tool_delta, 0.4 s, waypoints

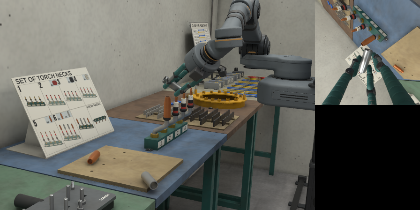R 62 231 1414, -50 60 62, 56 77 -30, 39. Base. Camera 475, 1 21 98, 100 -3 0

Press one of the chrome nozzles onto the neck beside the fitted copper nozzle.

R567484527532504539491 B500500500
